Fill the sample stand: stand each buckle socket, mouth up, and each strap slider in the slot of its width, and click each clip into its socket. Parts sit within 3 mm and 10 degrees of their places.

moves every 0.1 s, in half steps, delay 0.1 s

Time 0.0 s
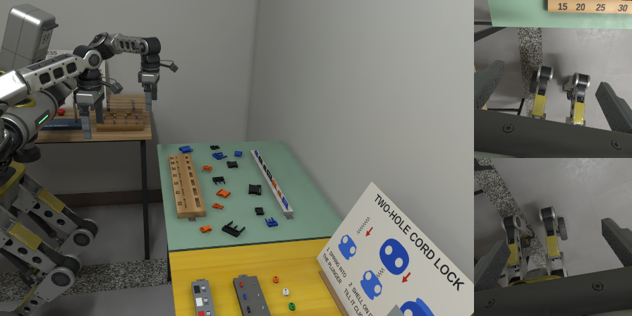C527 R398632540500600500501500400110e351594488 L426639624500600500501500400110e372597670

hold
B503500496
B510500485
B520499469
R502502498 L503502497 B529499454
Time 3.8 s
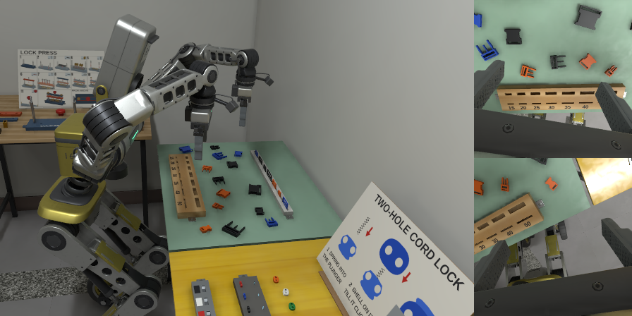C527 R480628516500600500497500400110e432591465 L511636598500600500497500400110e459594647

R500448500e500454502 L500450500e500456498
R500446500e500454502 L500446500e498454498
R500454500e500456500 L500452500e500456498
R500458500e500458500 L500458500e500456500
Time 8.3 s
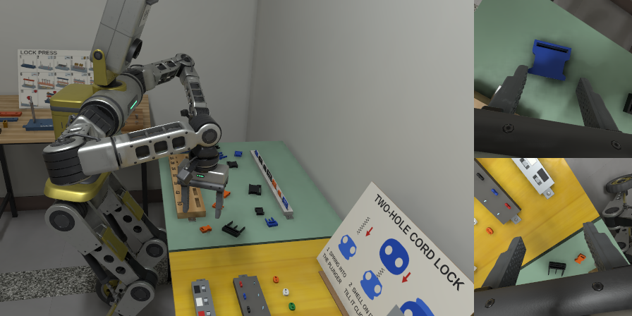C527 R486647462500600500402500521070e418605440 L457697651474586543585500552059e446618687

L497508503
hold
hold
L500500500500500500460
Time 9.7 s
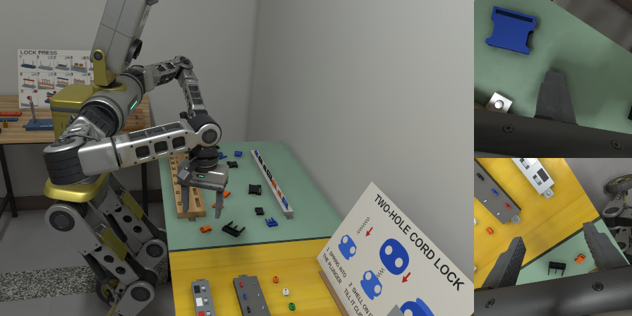C527 R486647462500600500402500521070e418605440 L457697651474587543585500552000e446619687

L504466480503500503540
L481466475513500507540
L455470472520502513540
L440478474522502513528
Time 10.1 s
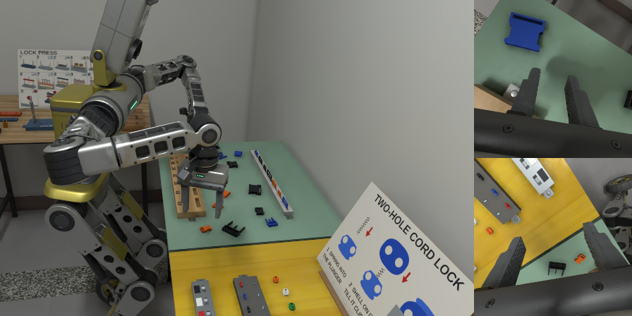C527 R486647462500600500402500521070e418605440 L453690646470582550586500551040e452617683

L443484481518502510500
L463490490511500507500
L486496497
hold
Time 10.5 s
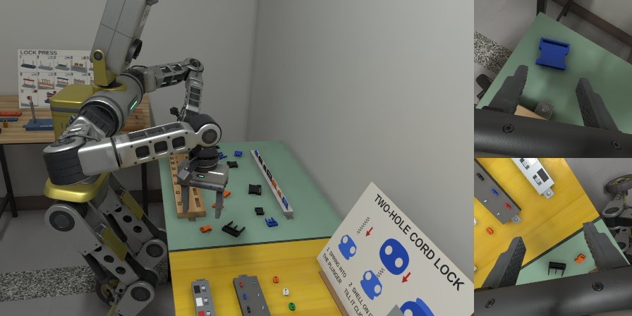C527 R486647462500600500402500521070e418605440 L445688643467575557586499551059e458618678

hold
L497506503
L494512509
L490522518
L487532524
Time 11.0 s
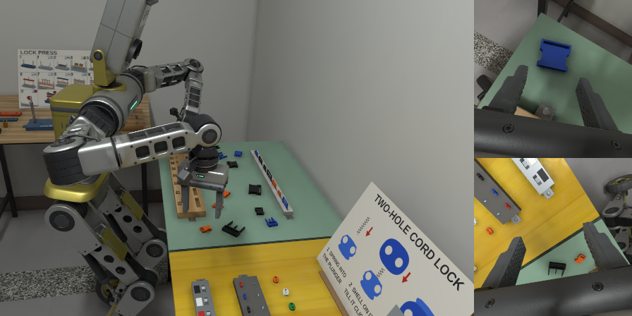C527 R486647462500600500402500521070e418605440 L444690645467575557586500551059e456620680

L484536527
L484536527
L487526520e485506511
L493516513e492500507
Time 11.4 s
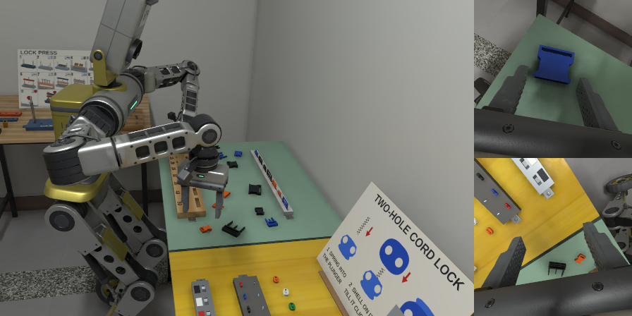C527 R486647462500600500402500521070e418605440 L441697650466575557586500551059e452623683

hold
L500502502
hold
L500500500500500500460
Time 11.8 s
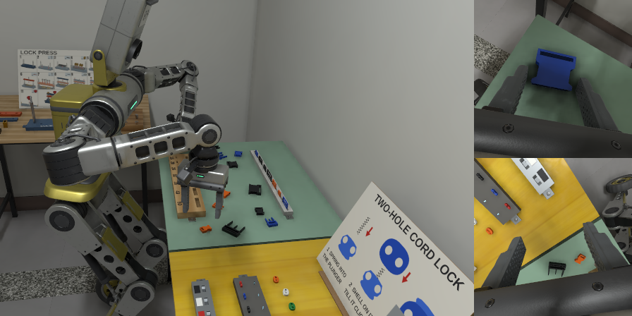C527 R486647462500600500402500521070e418605440 L441698651467575557586500551059e452622683

L500500500500500500460
L500500500500500500460
L500500500500500500490
L500500500500500502490
L500500500500500502490
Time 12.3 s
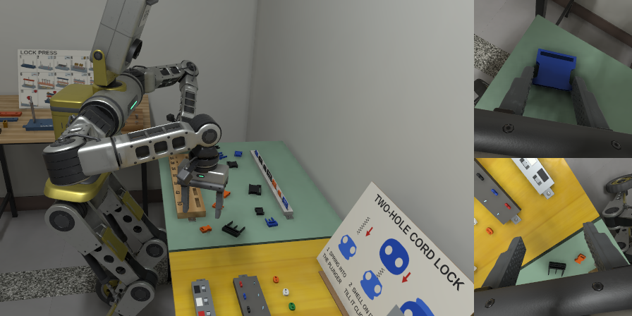C527 R486647462500600500402500521070e418605440 L440698651466575557586500551046e452622683

hold
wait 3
L503488497
L503474495
L505458487498502502500
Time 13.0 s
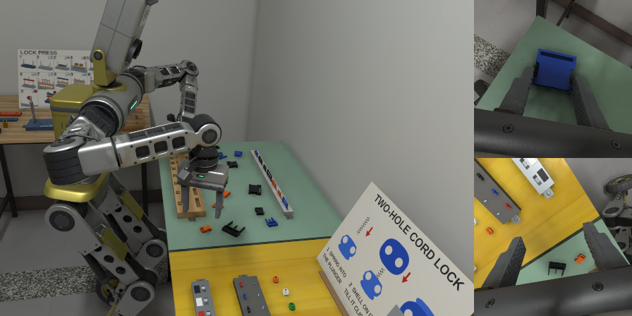C527 R486647462500600500402500521070e418605440 L441697651466575556586500551046e451621684

L509448477493506505500
L518452457482516515500
L524466438472526524500
L534476413458538534500
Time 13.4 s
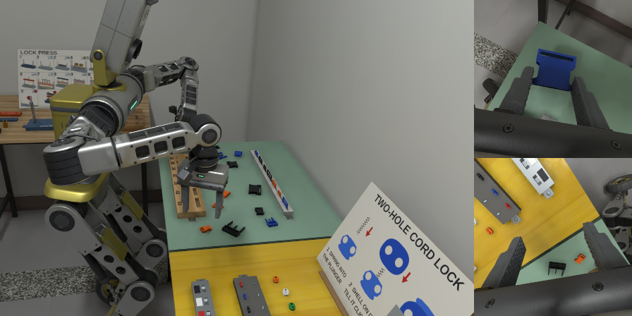C527 R486647462500600500402500521070e418605440 L444687644465578552590511543046e455617681

L540478392446546539500e554486451
L546478377440554540500
L547478371434558537500
L547482371431560534500
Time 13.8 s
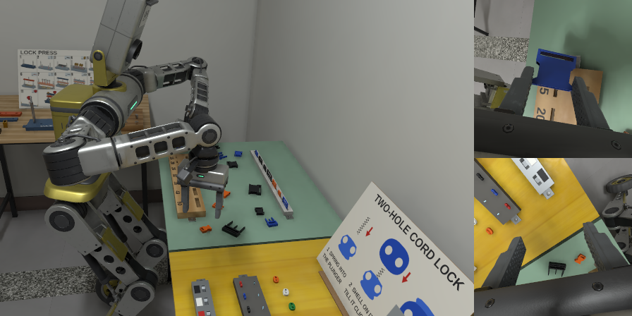C527 R486647462500600500402500521070e418605440 L452682621458584534589545499046e467616669

L547486371428560529500
L548490369427560525500e538532441
L548492369426560520500e535536436
L547496371425558514500e532536431
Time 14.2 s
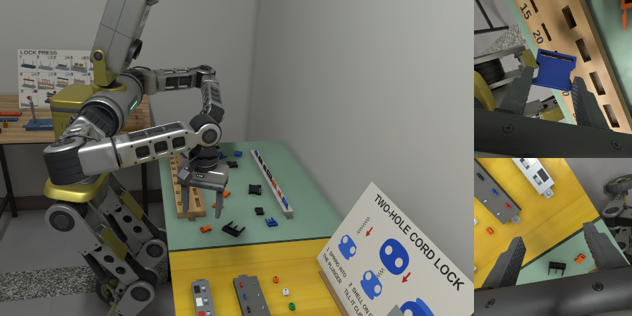C527 R486647462500600500402500521070e418604440 L462678593450586510565545439046e475622655

L546500375426556510500
L542502393436548504500
L534508413447538500500
L524518440463526500500
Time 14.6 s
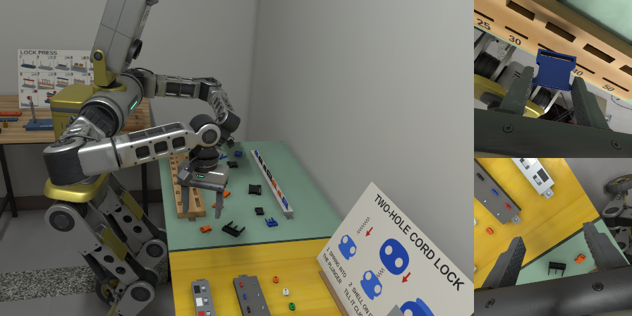C527 R486647462500600500402500521070e418605440 L471678569443582489531509405046e479631642

L514526464478516499500
L508526483490508500500
L503518495496502499500
L500510500
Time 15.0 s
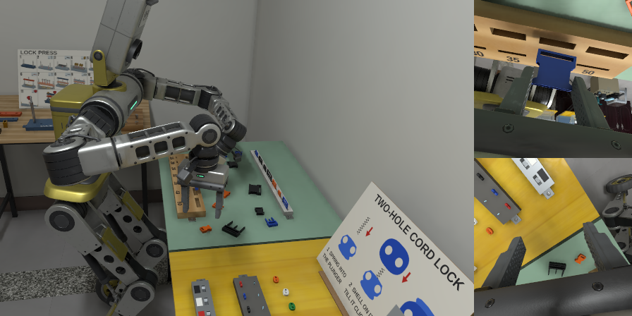C527 R486647462500600500402500521070e418605440 L473682562442579483521495402046e479635638

hold
hold
hold
L500504500498500500500
L498508500
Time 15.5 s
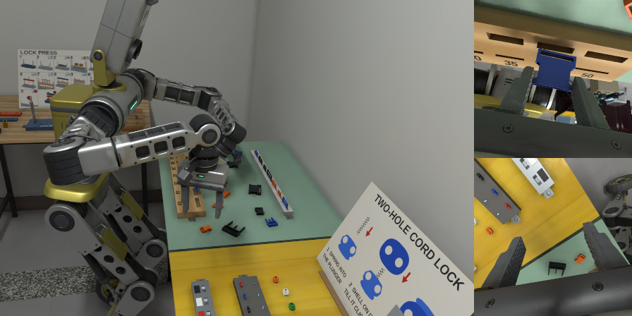C527 R486647462500600500402500521070e418605440 L473683562442580483521494402046e479635639

L498510500
L500510500
L500508500
L498506502
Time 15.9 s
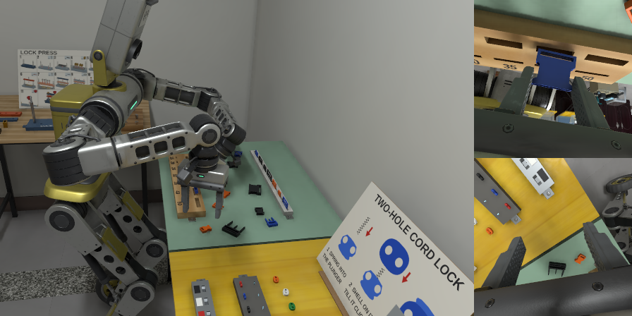C527 R486647462500600500402500521070e418605440 L473685562442579482521494402046e479637639

L493504503
L493502505500498502500
L497502503500498510500
L504502501500500520500
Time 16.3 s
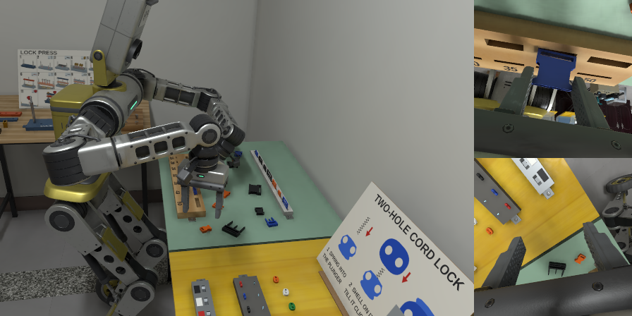C527 R486647462500600500402500521070e418605440 L472686562441579481522493403046e479638639

L506504501503502525500
L506506499503500523500
L506508499502500517500
L504510499499500512500
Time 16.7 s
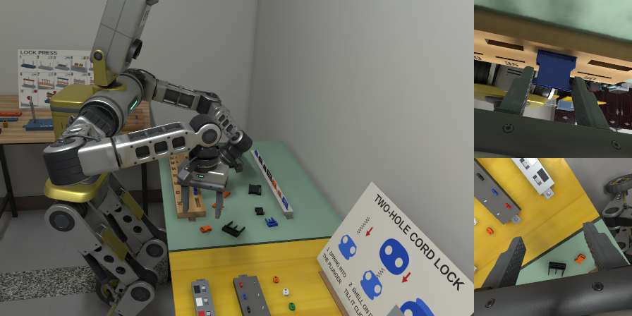C527 R486647462500600500402500521070e418605440 L473687562429568482523498403046e479641634

L502510500
L502510500
hold
hold
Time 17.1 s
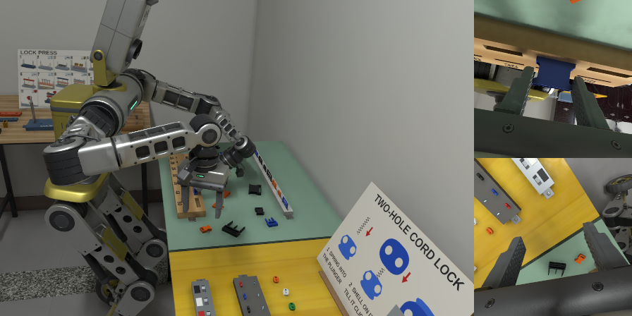C527 R486647462500600500402500521070e418605440 L474689562426565482522499403046e478642634

hold
L500500500500500500510
L500500500500500500508
hold
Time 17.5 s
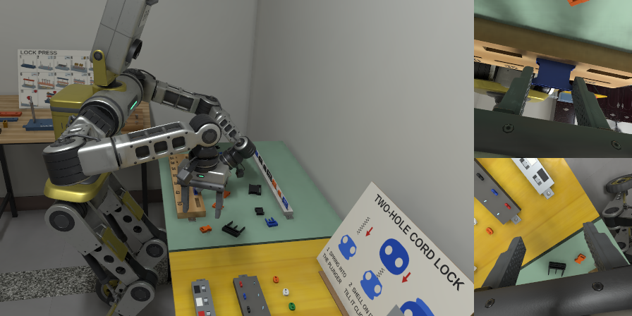C527 R486647462500600500402500521070e418605440 L474689562426565482522499403055e478642633

hold
L504494501
L510484502
L518470504500500498500
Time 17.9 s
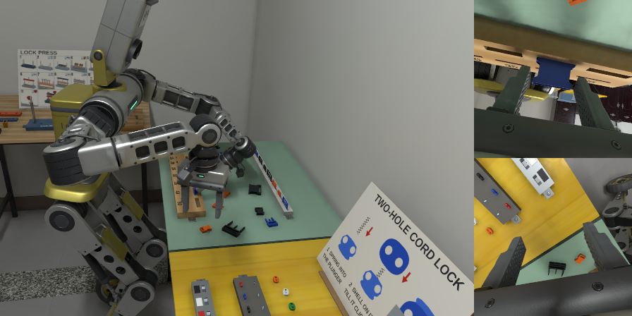C527 R486647462500600500402500521070e418605440 L475688562426565482523499403054e478642633

L523460505
L529466508500500492500
L528484510500502482500
L534502514501504467500
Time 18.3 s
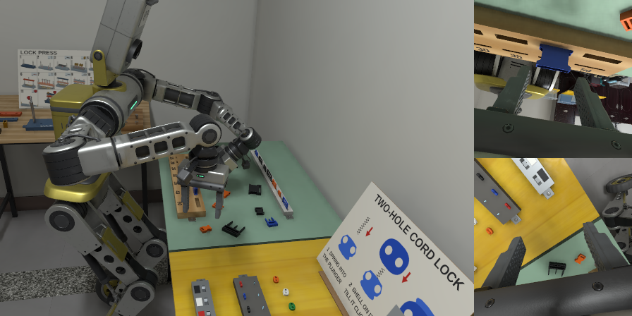C527 R486647462500600500402500521070e418605440 L480681564431570482522497402054e480637634

L545510518502506453500
L556516525501506441515e500458537
L565516529503508431500
L573514531506510426500
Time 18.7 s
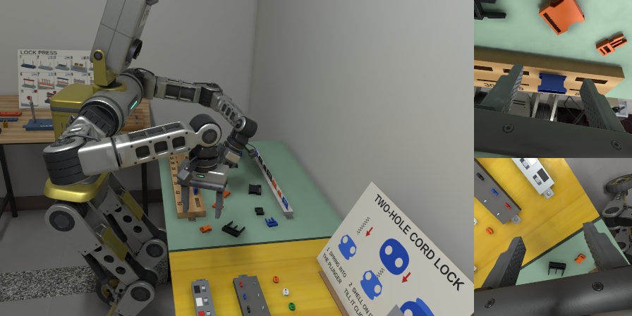C527 R486647462500600500402500521070e418605440 L492684569464592486515491401069e480629641

L575512529507512424500
L575510531508512426500
L573508533510512426500
L566504527511510433500
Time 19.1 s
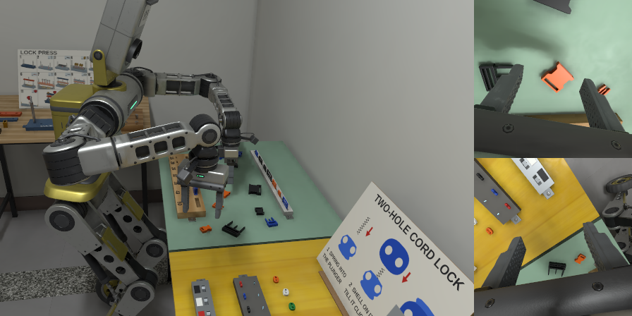C527 R486647462500600500402500521070e418605440 L508686575517598493501492400069e478623648

L556502523511508443500
L543500518510506457500
L528500512506504473500
L515500505503502484500
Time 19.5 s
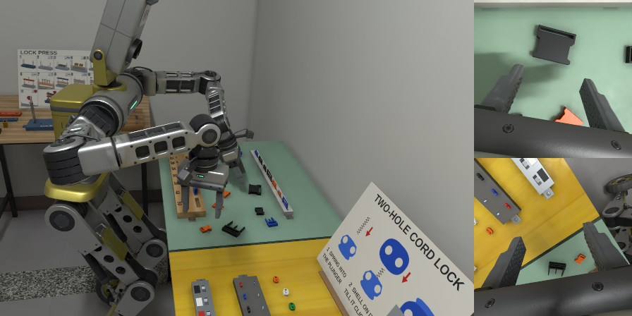C527 R486647462500600500402500521070e418605440 L517687579548588497494499400069e478622650

hold
L500500500
hold
hold
L504506501
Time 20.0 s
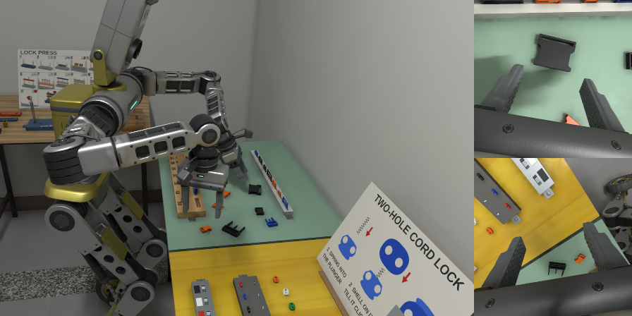C527 R486647462500600500402500521070e418605440 L517687579550587497494500400069e478622650

L508514500
L513526499500502500500
L519536498
L523542499
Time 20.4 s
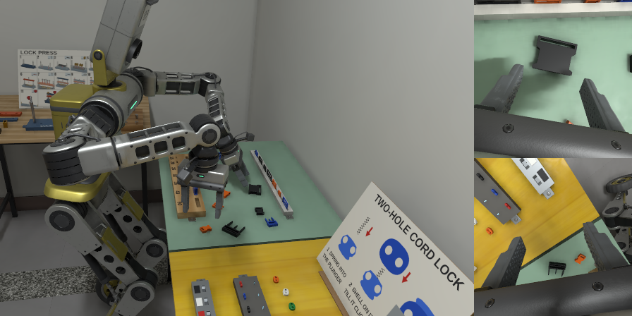C527 R486647462500600500402500521070e418605440 L520692579550587497493500400069e478625649

L523540499
L516528500
L510518500
hold
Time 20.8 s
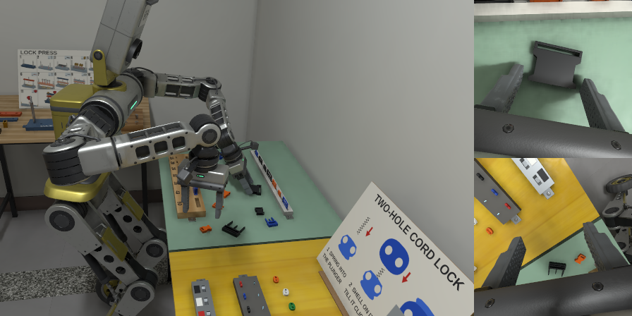C527 R486647462500600500402500521070e418605440 L524698579550587497493500400069e478628647

hold
hold
L500500500500500500460
L500500500500500500460
L500500500500500500460
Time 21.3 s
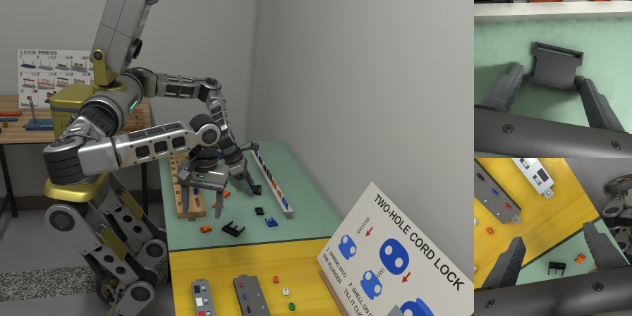C527 R486647462500600500402500521070e418605440 L524698579550587497493500400056e478628647

L500500500500500500490
L500500500500500500490
L500500500500500500490
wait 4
L498486500
L494472499
L489454495499500504500
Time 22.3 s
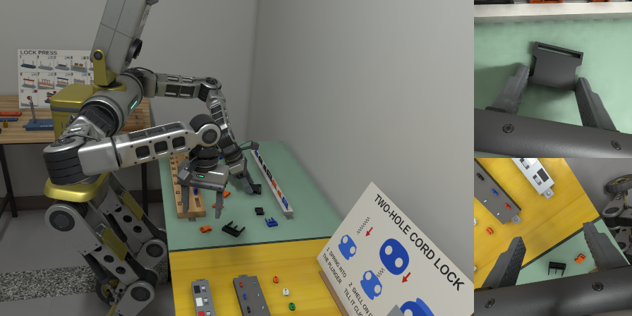C527 R486647462500600500402500521070e418605440 L523696579550587497493500400056e478627647

L481446492498498510500
L466458478494496525500
L451476464491496541500
L432486448489494557500
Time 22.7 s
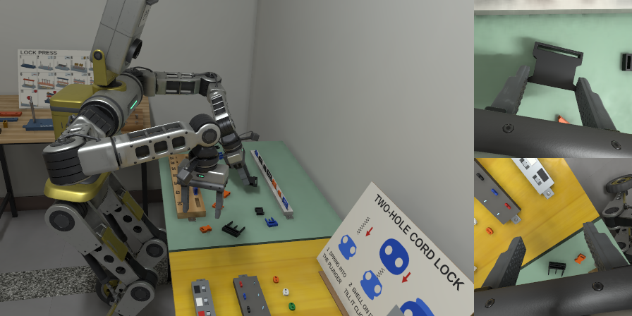C527 R486647462500600500402500521070e418605440 L516687575534594494496495400056e479623646

L416486436489490569500
L405484428489488577500
L404482427490488582500
L404478427492490582500
